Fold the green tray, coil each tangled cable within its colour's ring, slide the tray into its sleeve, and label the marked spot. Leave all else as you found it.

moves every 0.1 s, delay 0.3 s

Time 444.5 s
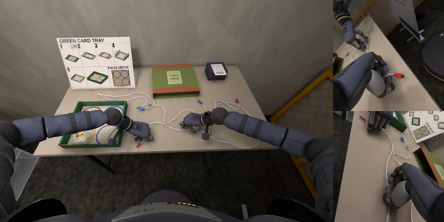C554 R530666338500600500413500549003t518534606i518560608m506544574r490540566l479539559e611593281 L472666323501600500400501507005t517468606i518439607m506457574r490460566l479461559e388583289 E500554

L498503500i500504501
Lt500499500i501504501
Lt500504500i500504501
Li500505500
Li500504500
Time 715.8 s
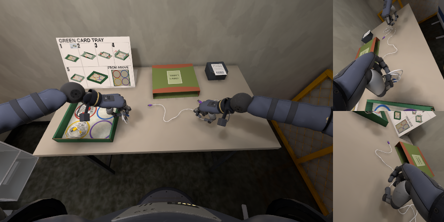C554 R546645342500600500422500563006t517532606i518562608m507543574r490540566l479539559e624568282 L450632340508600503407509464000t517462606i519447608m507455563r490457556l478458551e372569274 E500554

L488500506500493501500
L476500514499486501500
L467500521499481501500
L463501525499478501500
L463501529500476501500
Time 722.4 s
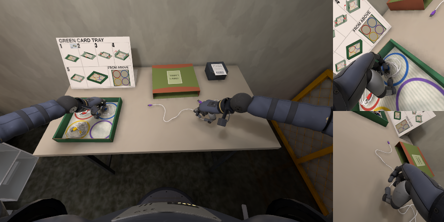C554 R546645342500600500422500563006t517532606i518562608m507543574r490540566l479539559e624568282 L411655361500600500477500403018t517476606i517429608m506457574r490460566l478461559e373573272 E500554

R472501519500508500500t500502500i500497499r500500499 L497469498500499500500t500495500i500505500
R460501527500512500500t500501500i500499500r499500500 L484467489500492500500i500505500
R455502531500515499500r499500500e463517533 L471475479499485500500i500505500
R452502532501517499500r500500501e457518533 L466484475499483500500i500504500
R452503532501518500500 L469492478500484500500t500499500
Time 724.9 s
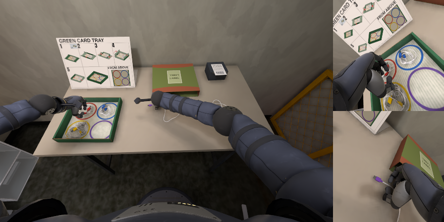C554 R485666381499600505489495599004t517533606i518561608m507543574r490540566l479539559e550593307 L397641351500600500503500400005t517468606i518438608m506457574r490460566l479461560e365563259 E500554

Rt500503501i500496500
Rt500504501i500495500
hold
Ri500495501
hold
Rt500501500i500496500
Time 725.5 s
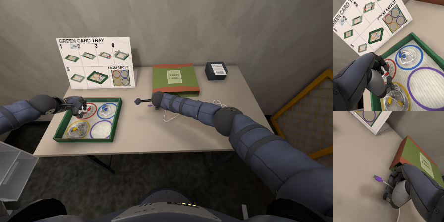C554 R485666381499600506489494599000t517536606i518558608m507543574r490540567l479539559e550593307 L397641351500600500503500400005t517468606i518438608m506457574r490460566l479461560e365563259 E500554

Rt500502500i501495499
Rt500503500
Rt500503501
Rt500499500i499500500
Rt500502499i500497499r500500499
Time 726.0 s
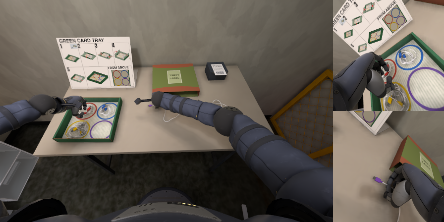C554 R485666381499600506489494599000t517538606i519552608m507543574r490540567l479539559e550593307 L397641351500600500503500400005t517468606i518438608m506457574r490460566l479461560e365563259 E500554

Rt501504498i501496498m500500497r500500497l500500497
hold
Ri501496498m500500497r500500497
Rm500500497r500500497l501501498
Rm500500497r500500497l501501498
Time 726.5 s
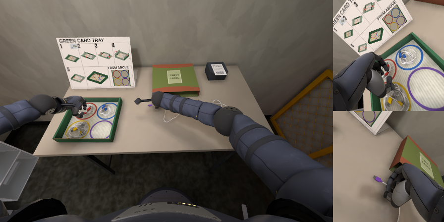C554 R486666381499600506489494599000t518539606i519552608m507543572r490540565l479539558e550593307 L397641351500600500503500400005t517468606i518438608m506457574r490460566l479461560e365563259 E500554

Rm500500497r500500497l500501498
R501502499m500500497r500500497l500500498 L501500500500501500500
R501495498500500500500r500501498l500500498 L505499497500508500500
R502485496502498500500m500501498r500501498l500501498 L510498493500516500500
R503468495504496500500e525489507 L514496491500522500500
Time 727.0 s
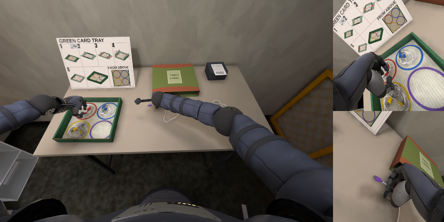C554 R486666381499600506489494599000t518539606i520552608m507543567r490540560l479541554e550593307 L397641351500600500502500400005t517468606i518438608m506457574r490460566l479461560e365563259 E500554

R505455492505495501500m500501499r500501499e533484509 L515495491500524500500
R508449491506494501500e537482507 L515496491500523500500
R510448490507493501500r499501499e538482505 L514497491500522500500
R511447491508493502500e537481503 L513497491500523500500
R513447492508493502500e535481501 L513498491500524500500
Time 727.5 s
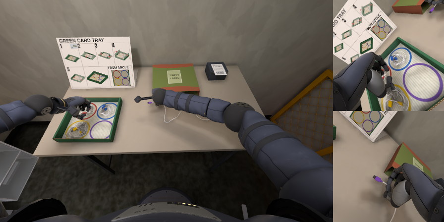C554 R487651378498599512483488598000t518539606i520552608m507544565r490541558l478541552e564587310 L403639347500600500470500405005t517468606i518438608m506457574r490460566l479461560e364561257 E500554

R513447493508494502500r500501500e531480500 L515497491500525500500
R513447493508496503500e528479500 L517497490500527499500
R513448494509497503500 L518497489500531500500
R514448495509497503500 L519497487500535500500
R514448495509497503500 L522497485500541500500
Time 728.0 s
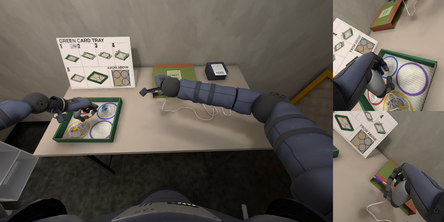C554 R493626374493597525473474593000t518539606i520552608m507544565r490542557l478542552e579580311 L410638343499600500436500423005t517468606i518438608m506457574r490460566l479461560e364561258 E500554

R515448495509498503500e524481495 L524497484500545500500
R516449495509498503500e524480494 L523497485500543500500
R516449495510498504500e522481493 L519498488500536500500e510506523
R515449496510498504500e522482492 L511499493500521500500
R516448496510498504500e518481492 L503500497499508500500
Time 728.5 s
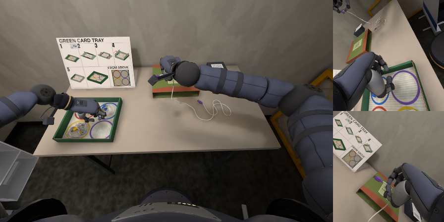C554 R500597372486590540470457585000t518539606i520552608m507544565r490543557l478542552e592570309 L421637335500600500402500481005t517468606i518438608m506457574r490460566l479461560e367565265 E500554

R516448495509499504500 L499500499
R516449495509499503500
R516449496509499503500
R517449497509500504500e514482491
R517449497509501504500e514482491
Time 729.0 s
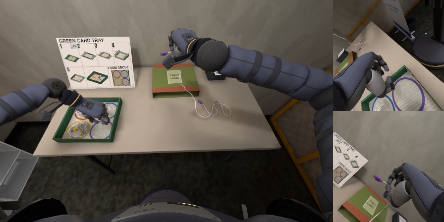C554 R509566370478579557472439574000t518539606i520552608m507544565r490543557l478542552e605558304 L426636332500600500401500515005t517468606i518438608m506457574r490460566l479461560e370567271 E500554

R518449497509501503500e512482491
R518450496508501503500e512483490
R518450496509502504500e510484491
R519450497509502504500
R519450498509502503500
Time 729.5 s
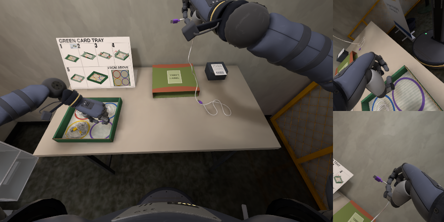C554 R517542369474569568476427564000t518539606i520552608m507544565r490543557l478542552e610551300 L425636332500600500401500515005t517468606i518438608m506457574r490460566l479461560e370567271 E500554

R519450498508503503500
R519450497508503503500
R519450497509503502500e504483493 L500500500
R519450497508503502500e502482494
R520450497508504503500e501483495
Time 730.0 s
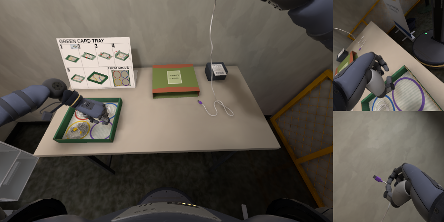C554 R528512367474554580483416552000t518539606i520552608m507544565r490543557l478542552e615542295 L425637332500600500401500515005t517468606i518438608m506457574r490460566l479461560e370567271 E500554

R519450497508504503500e500484496
R518450498508503502500e498483497
R517449498508503502500
R518449498507503502500
R518450498507503502500
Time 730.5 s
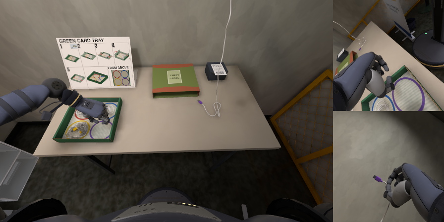C554 R538484366477541588490409539000t518539606i520552608m507544565r490543557l478542552e615532292 L426636332500600500401500515005t517468606i518438608m506457574r490460566l479461560e370567271 E500554

R517449498507503502500e493481499
R516449498507503501500e492479498
R516449498507503501500e490477498
R516449498507503501500
R517449499507503501500
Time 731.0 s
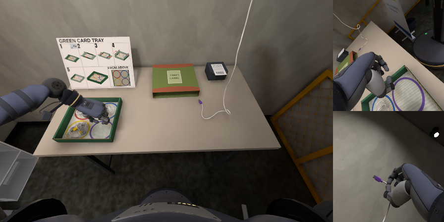C554 R547456365480529594495404528000t518539606i520552608m507544565r490543557l478542552e611522292 L426636332500600500401500515005t517468606i518438608m506457574r490460566l479461560e370567271 E500554

R517449499506503501500
R516450498506503502500
R516449498506503502500
R515448498506503501500e479471494
R515448498506503500500e476468491
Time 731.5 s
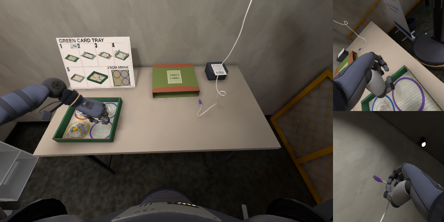C554 R556429365485518597497402518000t518539606i520552608m507544565r490543557l478542552e603509292 L426636332500600500401500515005t517468606i518438608m506457574r490460566l479461560e370567271 E500554

R516448498506504501500e471468490
R515450499506504501500e464466488
R512458500505503500500
R509469500503502500500
R505483500
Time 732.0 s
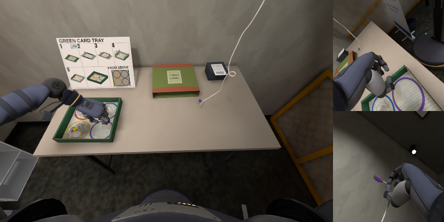C554 R564404364489509599499400509000t518539606i520552608m507544565r490543557l478542552e593496288 L426636332500600500401500515005t517468606i518438608m506457574r490460566l479461560e370567271 E500554

R503494500501501501500
R503500501
hold
hold
hold
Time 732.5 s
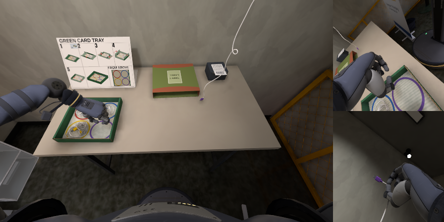C554 R568389364493504600500400504000t518539606i520552608m507544565r490543557l478542552e579485283 L426636332500600500401500515005t517468606i518438608m506457574r490460566l479461560e371567271 E500554

hold
hold
hold
hold
hold
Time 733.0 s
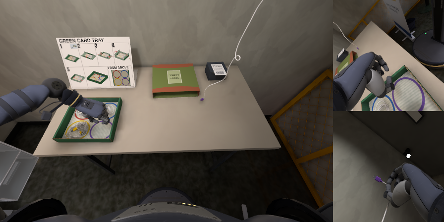C554 R568390364493504600500400504000t518539606i520552608m507544565r490543557l478542552e579485283 L426636332500600500401500515005t517468606i518438608m506457574r490460566l479461560e370567271 E500554

hold
hold
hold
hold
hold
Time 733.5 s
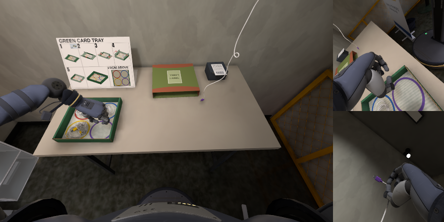C554 R568390364493504600500400504000t518539606i520552608m507544565r490543557l478542552e579485283 L426636332500600500401500515005t517468606i518438608m506457574r490460566l479461560e370567271 E500554

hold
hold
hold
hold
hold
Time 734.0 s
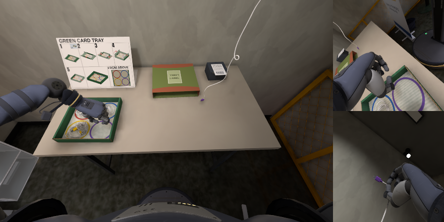C554 R568390364493504600500400504000t518539606i520552608m507544565r490543557l478542552e579485283 L426636332500600500401500515005t517468606i518438608m506457574r490460566l479461560e370567271 E500554

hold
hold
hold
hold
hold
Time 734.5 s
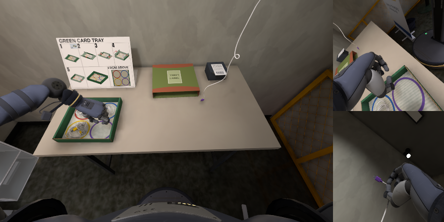C554 R568390364493504600500400504000t518539606i520552608m507544565r490543557l478542552e579485283 L426636332500600500401500515005t517468606i518438608m506457574r490460566l479461560e370567271 E500554

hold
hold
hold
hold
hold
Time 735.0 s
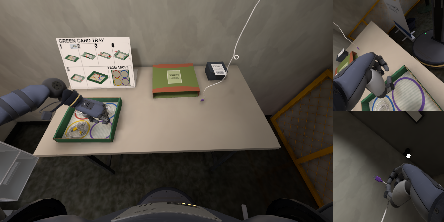C554 R568390364493504600500400504000t518539606i520552608m507544565r490543557l478542552e579485283 L426636332500600500401500515005t517468606i518438608m506457574r490460566l479461560e370567271 E500554

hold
R500497500e500497500 L500497500e500497499
R500491500e500491500 L500490500e500491499
R500483499e499483500 L500483500e500483499
R500476499e493475497 L500477499e499479499
R500472499e486470494 L500473499e499477499
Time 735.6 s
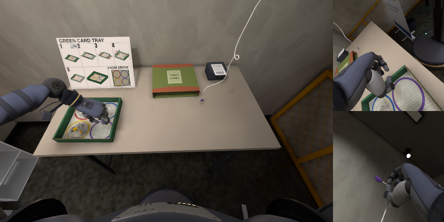C554 R568390364493504600500400504000t518539606i520552608m507544565r490543557l478542552e579485283 L426636332500600500401500515005t517468606i518438608m506457574r490460566l479461560e370567271 E500554

R500474499e489472495 L500475499e499477499
R499478499e497477499 L500478500e500478500
R501480501e502481501 L500481500e500480500
R502480502e503480502 L501480501e500480500
R502479501e502479501 L501479500e500478500
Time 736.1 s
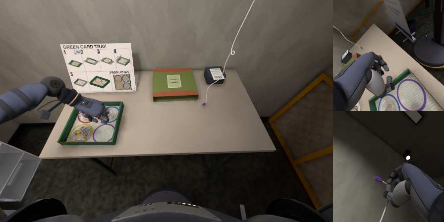C554 R568388364492504600500400504000t518539606i520552608m507544565r490543557l478542552e574482282 L426634332500600500401500515005t517468606i518438608m506457574r490460566l479461560e370566271 E500554

R501478499e501479500 L500478500e500478500
R499480498e505481502 L500480500e500479500
R499485499e514488506 L500485500e501481501
R500493501e512495506 L500493500e500489500
hold
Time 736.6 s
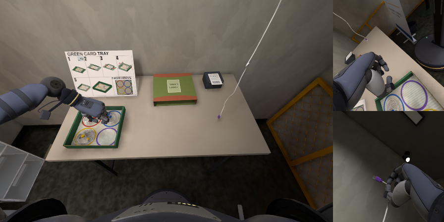C554 R568388364493504600500400504000t518539606i520552608m507544565r490543557l478542552e576482282 L425634332500600500401500515005t517468606i518438608m506457574r490460566l479461560e370566271 E500554

hold
L500499500
hold
hold
hold
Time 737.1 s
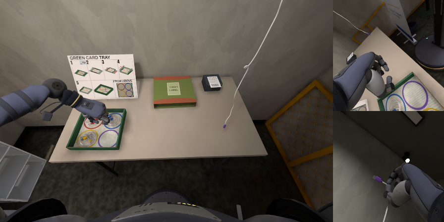C554 R568390364493504600500400504000t518539606i520552608m507544565r490543557l478542552e579485283 L425636332500600500401500515005t517468606i518438608m506457574r490460566l479461560e370567271 E500554

R503500500
R510500501500502500500
R518501502500503500500
R526502502500505500500
R530503502499506500500
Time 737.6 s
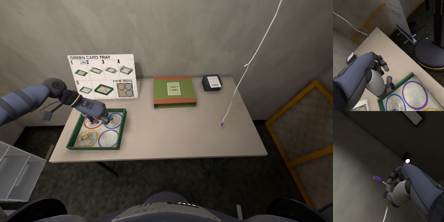C554 R568390364493504600500400504000t518539606i520552608m507544565r490543557l478542552e579485284 L426636332500600500401500515005t517468606i518438608m506457574r490460566l479461560e370567271 E500554

R532504503499506500500
R531505503499505500500
R530506504500505499500
R530507505500506500500
R529510506499505500500
